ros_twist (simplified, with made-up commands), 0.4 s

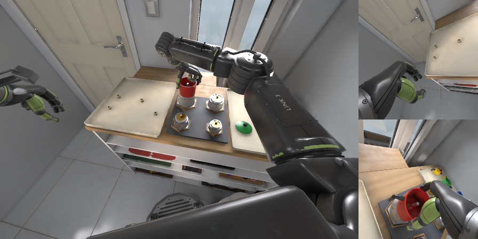R 610 -167 142, 0 0 -100, 18 -98 0, 93, tips 13 -10 123, 23 99 125, 6 98 126, -10 42 56, -22 42 51. L 446 335 204, 1 -1 -100, -99 -17 0, 31, tips 16 -24 124, 23 -69 125, 6 -70 125, -10 -40 66, -21 -39 59. Base. Camera 98 -13 501, 62 -13 -77, -20 -98 0

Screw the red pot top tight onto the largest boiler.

right_twist: {linear: {x: 0.002, y: 0.000, z: 0.058}, angular: {x: 0.00, y: -0.01, z: 0.15}}
right_gripper: {position: 0.096}
right_thumb: {thumb_x: 0.002, thumb_y: -0.010, thumb_z: -0.003}
right_index: {index_x: 0.000, index_y: 0.015, index_z: -0.003}
right_middle: {middle_x: 0.000, middle_y: 0.017, middle_z: 0.000}
right_ring: {ring_x: 0.001, ring_y: -0.006, ring_z: 0.019}
right_little: {little_x: 0.002, little_y: -0.006, little_z: 0.016}
left_twist: {linear: {x: 0.000, y: 0.000, z: 0.000}, angular: {x: 0.00, y: 0.00, z: 0.00}}
left_gripper: {position: 0.030}
left_thumb: {thumb_x: 0.000, thumb_y: 0.000, thumb_z: 0.000}
left_index: {index_x: 0.000, index_y: 0.000, index_z: 0.000}
left_middle: {middle_x: 0.000, middle_y: 0.000, middle_z: 0.000}
left_ring: {ring_x: 0.000, ring_y: 0.000, ring_z: 0.000}
left_little: {little_x: 0.000, little_y: 0.000, little_z: 0.000}
cmd_vel: {linear: {x: 0.000, y: 0.000}, angular: {z: 0.000}}
